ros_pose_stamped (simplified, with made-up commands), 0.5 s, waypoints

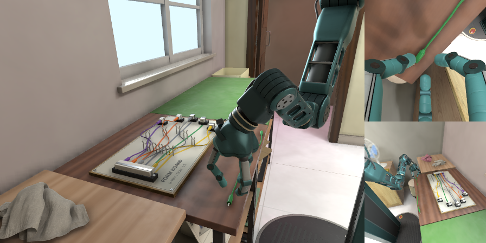R 204 424 51, 0 -1 -100, -94 -33 0, 34, tips 0 -26 153, 22 13 152, -22 13 153. Base. Camera 11 852 400, 58 -73 -37, -80 -60 -7
pose: {position: {x: 0.2037, y: 0.4237, z: 0.0510}, orientation: {x: 0.816, y: -0.578, z: 0.003, w: 0.001}}
gripper: {position: 0.0342}
thumb: {thumb_x: 0.0000, thumb_y: -0.0256, thumb_z: 0.1526}
index: {index_x: 0.0217, index_y: 0.0125, index_z: 0.1521}
middle: {middle_x: -0.0222, middle_y: 0.0128, middle_z: 0.1526}
base: {forward: 0.0000, left: 0.0000, turn_left: 0.000}

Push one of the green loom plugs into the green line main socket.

pose: {position: {x: 0.2051, y: 0.4249, z: 0.0239}, orientation: {x: 0.817, y: -0.577, z: 0.002, w: 0.002}}
gripper: {position: 0.0243}
thumb: {thumb_x: 0.0000, thumb_y: -0.0190, thumb_z: 0.1526}
index: {index_x: 0.0177, index_y: 0.0105, index_z: 0.1521}
middle: {middle_x: -0.0160, middle_y: 0.0092, middle_z: 0.1526}
